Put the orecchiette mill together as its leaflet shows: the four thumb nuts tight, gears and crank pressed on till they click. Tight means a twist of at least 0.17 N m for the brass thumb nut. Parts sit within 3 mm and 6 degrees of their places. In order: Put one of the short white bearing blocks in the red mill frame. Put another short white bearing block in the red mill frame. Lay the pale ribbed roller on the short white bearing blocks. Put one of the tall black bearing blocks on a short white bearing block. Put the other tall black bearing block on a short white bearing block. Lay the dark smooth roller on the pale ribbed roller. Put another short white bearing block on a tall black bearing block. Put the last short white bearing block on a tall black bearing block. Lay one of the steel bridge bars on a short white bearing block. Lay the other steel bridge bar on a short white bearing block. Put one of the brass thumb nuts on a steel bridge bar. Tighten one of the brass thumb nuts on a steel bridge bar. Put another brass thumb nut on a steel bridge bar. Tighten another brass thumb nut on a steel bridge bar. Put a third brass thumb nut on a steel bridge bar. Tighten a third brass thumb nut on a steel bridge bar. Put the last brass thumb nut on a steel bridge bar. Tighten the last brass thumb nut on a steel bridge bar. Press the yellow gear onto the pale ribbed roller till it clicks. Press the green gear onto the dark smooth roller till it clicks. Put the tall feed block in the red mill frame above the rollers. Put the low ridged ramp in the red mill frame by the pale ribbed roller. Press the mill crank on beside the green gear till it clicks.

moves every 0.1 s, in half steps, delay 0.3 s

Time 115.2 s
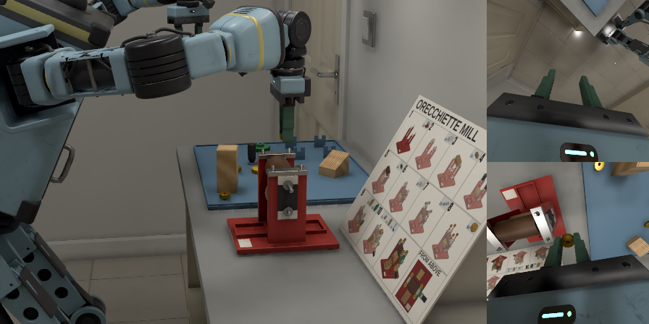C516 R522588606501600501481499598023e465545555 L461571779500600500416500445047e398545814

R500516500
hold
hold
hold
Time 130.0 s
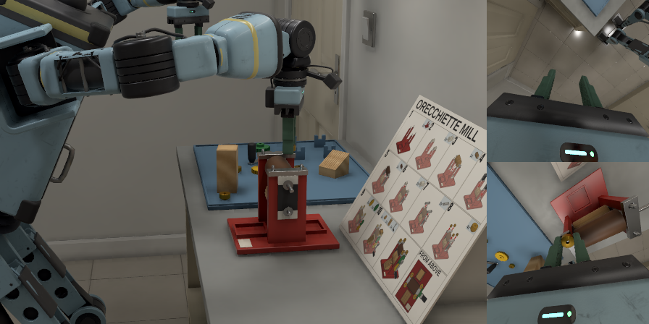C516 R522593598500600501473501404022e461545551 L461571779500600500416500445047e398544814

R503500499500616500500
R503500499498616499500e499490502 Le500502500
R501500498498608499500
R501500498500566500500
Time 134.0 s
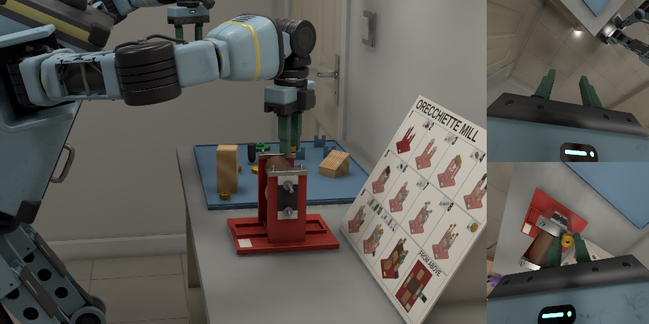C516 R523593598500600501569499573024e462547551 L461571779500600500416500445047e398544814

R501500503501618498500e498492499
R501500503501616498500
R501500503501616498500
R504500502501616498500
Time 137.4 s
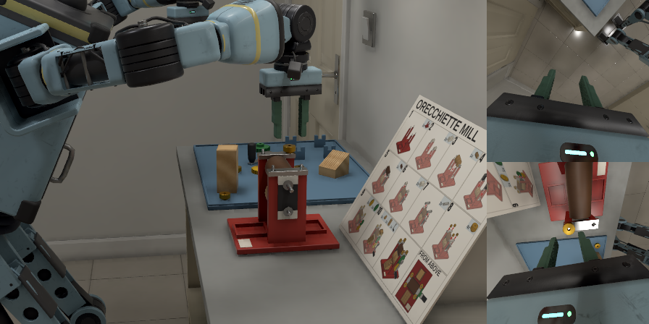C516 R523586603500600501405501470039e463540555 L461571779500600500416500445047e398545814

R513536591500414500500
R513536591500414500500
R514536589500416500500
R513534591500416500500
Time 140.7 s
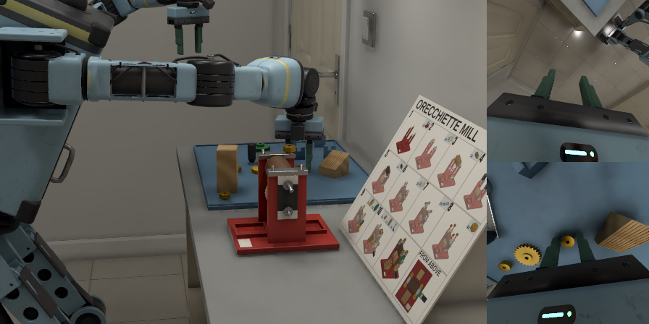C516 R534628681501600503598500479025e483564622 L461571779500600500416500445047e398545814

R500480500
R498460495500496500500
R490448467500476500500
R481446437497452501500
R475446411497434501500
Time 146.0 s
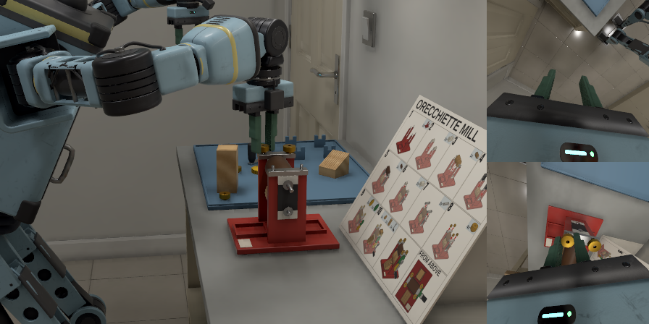C516 R510592596500600501588500547022e454549544 L461571779500600500416500445047e398545814

R502502501500616500500
R502502501500616500500
R504502502500618500500e500494500
R504502500500618500500
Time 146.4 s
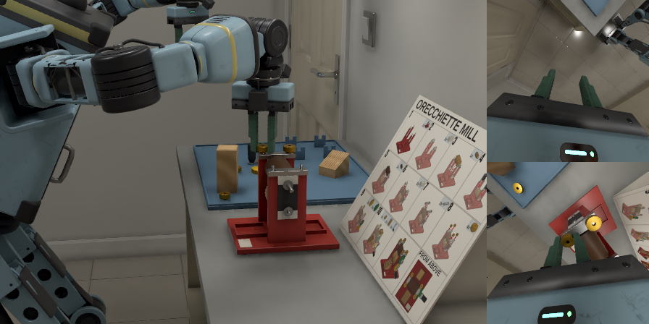C516 R509592596500600501592500461022e454548544 L461571779500600500416500445047e398545814

R504502500500618500500
R504502500500616500500
R503502499500618500500e502492501
R503502499500618500500
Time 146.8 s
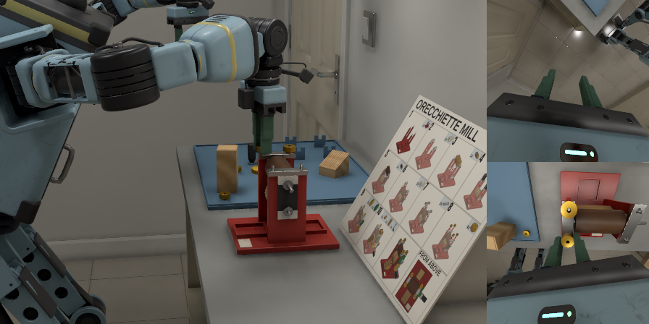C516 R509592596500600501528501404022e454548544 L461571779500600500416500445047e398545814

R503502499500616500500
R503502497500616500500
R503502497500618500500e500494500
R503502497500618500500
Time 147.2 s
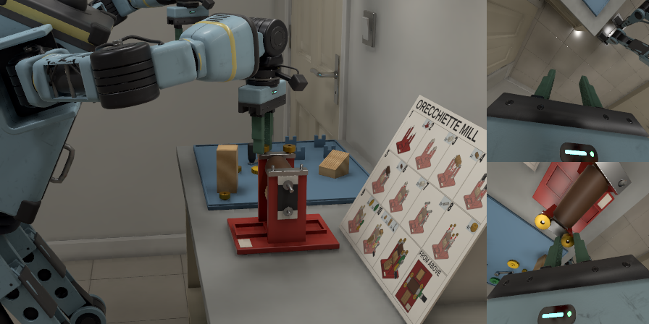C516 R509592596500600501443501418022e454547544 L461571779500600500416500445047e398545814

R503502497500610500500
R502500496500568500500
R502500496500524500500
hold
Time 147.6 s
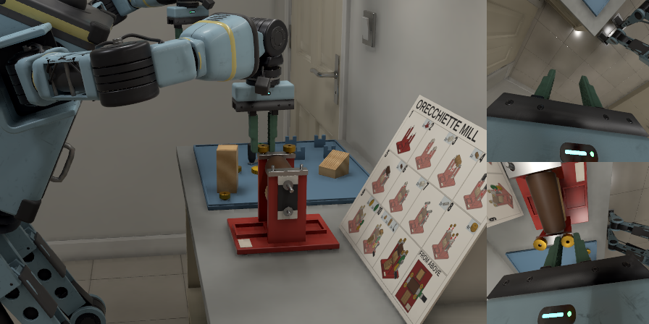C516 R510592597500600501400500491022e454546544 L461571779500600500416500445047e398544814

hold
R502502496500450500512e501498498
R501502498500402500500
R501500498500384500500
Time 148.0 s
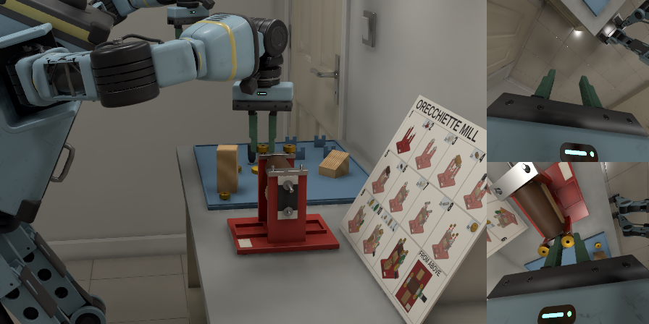C516 R510592597500600501401500512022e454546544 L461571779500600500416500445047e398545814

R500500500500382500500e503502499
R502500501500382500500
R502498501500382500500
R500498500500384500500e502500501
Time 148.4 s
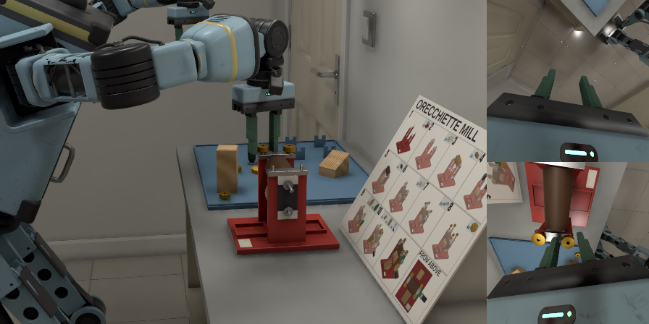C516 R510592596500600501416501445034e454547544 L461571779500600500416500445047e398545814

R500502500500384500500
R499500502501382498500
R499500502500384500500
R500500500500384500500e502502501
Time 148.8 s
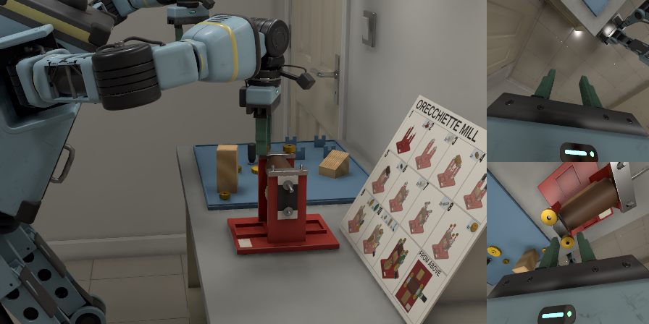C516 R510592596500600501490501401034e454547544 L461571779500600500416500445047e398545814

R500500500500382500500
R500500500500384500500
R500500500500384500500e500498500
R500502500502382501500
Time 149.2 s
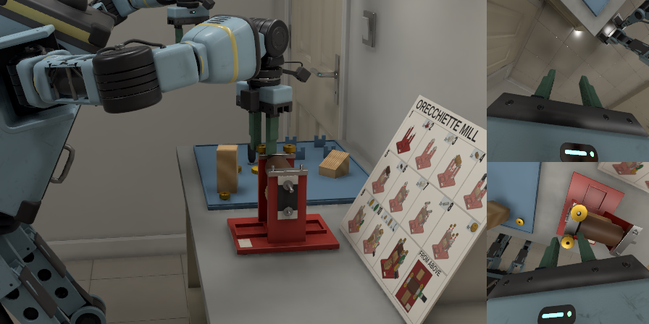C516 R510592596500600501571500429034e454548544 L461571779500600500416500445047e398545814

R500500500502382501500
R500500500500384500500
R500500500500384500500e500498500
R500500500500382500500
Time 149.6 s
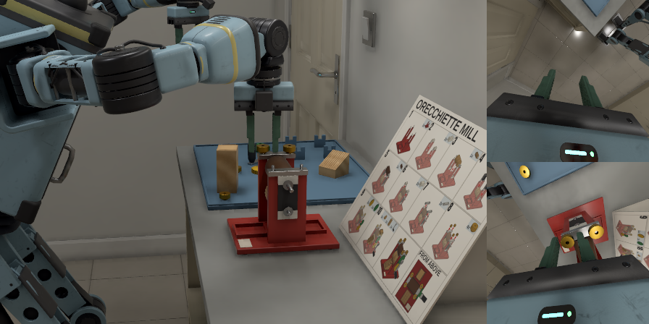C516 R510592597500600501599500511034e454549544 L461571779500600500416500445047e398545814

R500500500500382500500
R500500500500384500500
R500500500500384500500
R500500500500384500500e500498500
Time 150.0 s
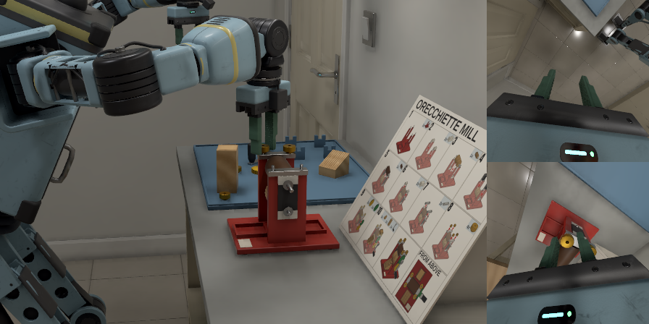C516 R510592596500600501545499589034e455550544 L461571779500600500416500445047e398545814

R498502499500400500466
R500500500500480500500
R500500500500570500500
R500500500500610500500
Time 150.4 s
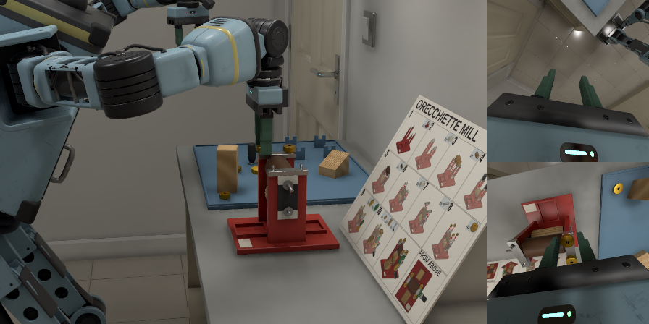C516 R510592596500600501471499596034e455550544 L461571779500600500416500445047e398545814

R500500500500616500500e498492499
R500500500500616500500
R500500500500618500500
R502500501500616500500
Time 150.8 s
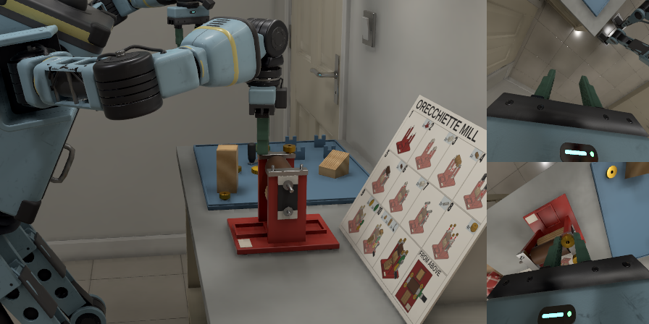C516 R510592596500600501519499598024e455551544 L461571779500600500416500445047e398545814

R502500501500618500500e498490499
R502500501500618500500
R502500501500616500500
R502500501500616500500
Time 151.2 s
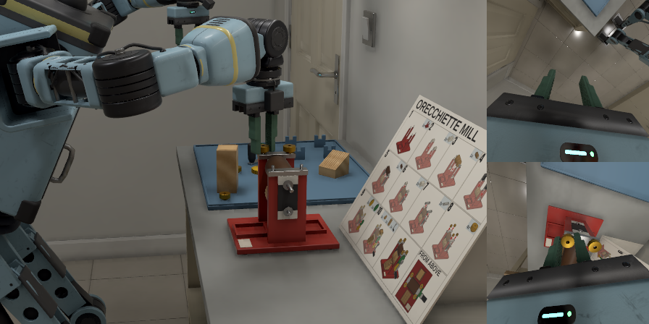C516 R510592596500600501588499547024e454550544 L461571779500600500416500445047e398545814

R502500501500618500500
R502500501500618500500e500492500
R502500501500616500500
R502500501500618500500
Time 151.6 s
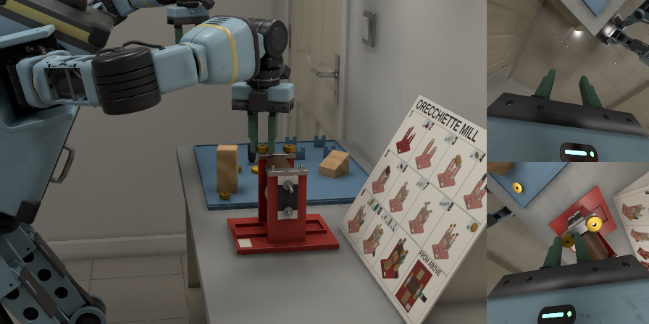C516 R509592596500600501592500461024e454549544 L461571779500600500416500445047e398545814

R503500499500618500500
R503500499500616500500e500492500
R503500499500618500500
R503500499500618500500
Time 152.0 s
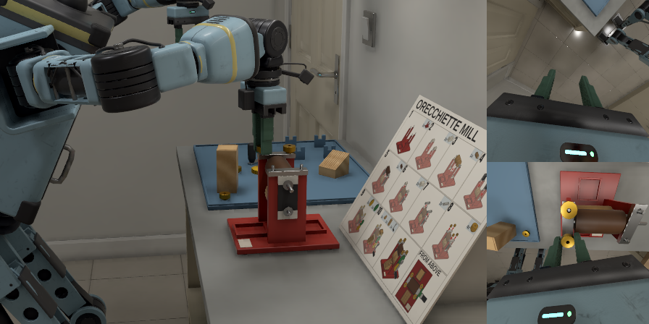C516 R509592596500600501528501404024e454548544 L461571779500600500416500445047e398545814

R503500499500616500500
R503500499500616500500e502492501
R503500499500618500500
R503500499500618500500
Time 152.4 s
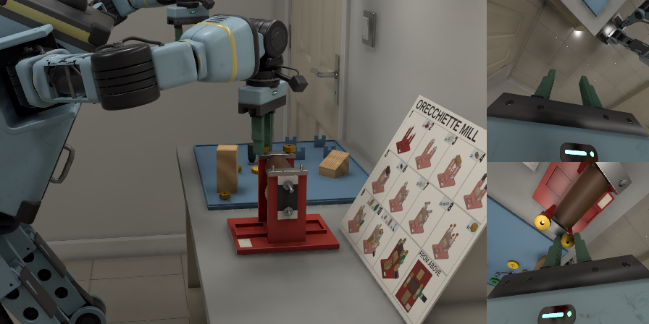C516 R509593596500600501435501424024e454547544 L461571779500600500416500445047e398545814

R501500498500610500500
R501500498500568500500e500494500
hold
hold
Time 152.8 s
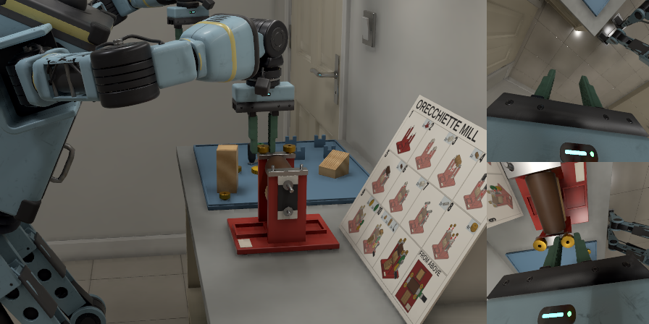C516 R510593597500600501400500492024e454547544 L461571779500600500416500445047e398545814

hold
R501500498500450500510
R501500498500402500500
R501500498500384500500
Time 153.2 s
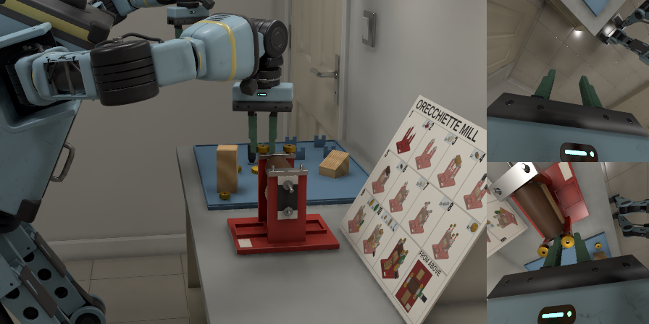C516 R510593597500600501401500512024e454546544 L461571779500600500416500445047e398544814

R500500500500382500500e502498501
R502500501500382500500
R502498501500384500500
R500500500500384500500
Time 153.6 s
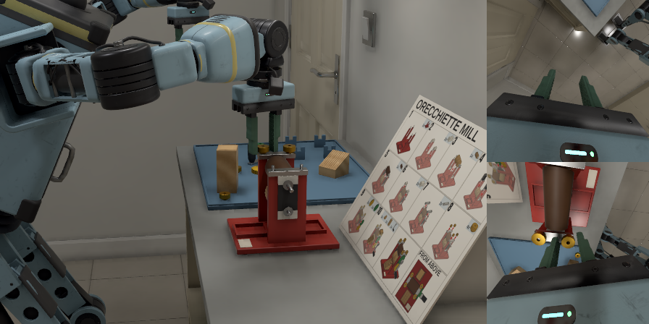C516 R510593596500600501416501445034e454547544 L461571779500600500416500445047e398544814

R500500500500382500500
R500500500500382500500e499502497
R499502502500384500500
R499500502500384500500
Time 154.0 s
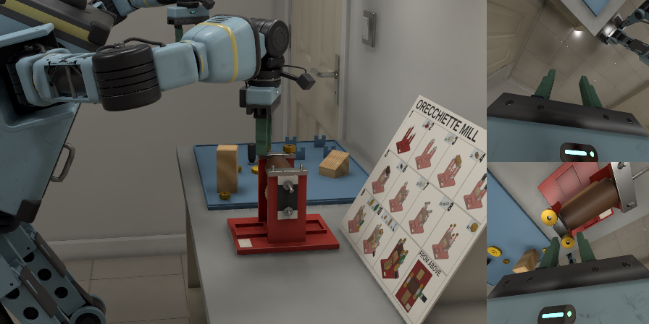C516 R510592596500600501490501401034e454548544 L461571779500600500416500445047e398544814

R500498500501382498500e500500500
R500500500500382500500
R500500500500384500500
R500502500502384501500e502504501
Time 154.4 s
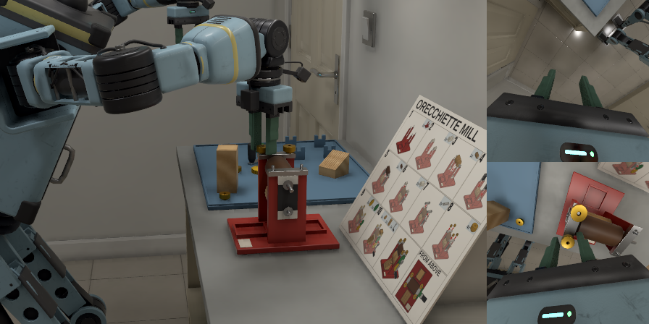C516 R510592597500600501571500430034e454549544 L461571779500600500416500445047e398545814

R500500500502384501500
R500498500500384500500
R498500499500382500500e500500500
R500502500500384500500
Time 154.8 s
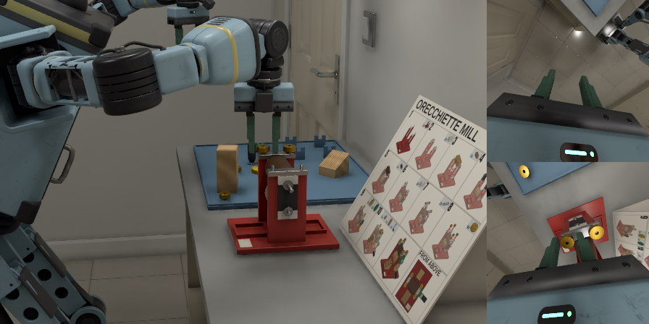C516 R510593597500600501599500510034e454549544 L461571779500600500416500445047e398545814

R500500500500384500500
R500500500500382500500
R500500500500384500500e500498500
R498500499500384500500
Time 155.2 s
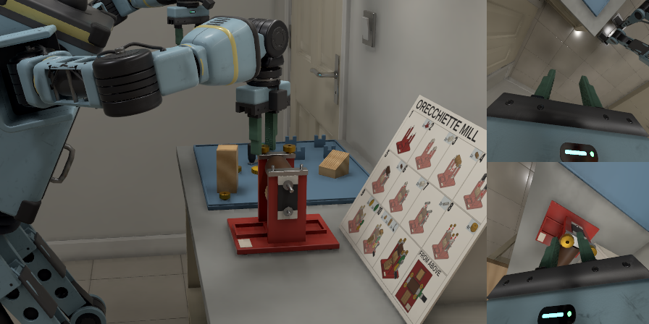C516 R510593596500600501555499584034e454550544 L461571779500600500416500445047e398545814

R500500500500400500466
R500500500500482500500
R500500500500570500500
R500500500500608500500e498492499
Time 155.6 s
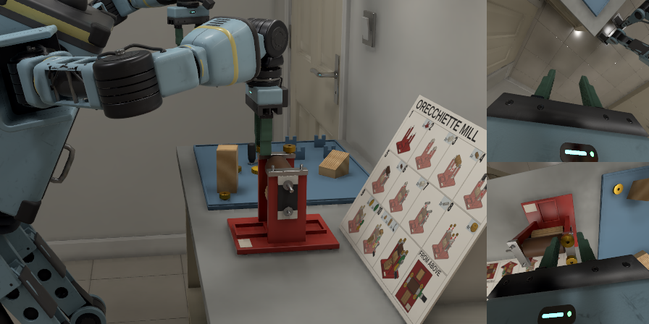C516 R510592596500600501471499596033e454550544 L461571779500600500416500445047e398545814

R500500500500616500500
R500500500500618500500
R500500500500618500500
R502500501500616500500e498490499
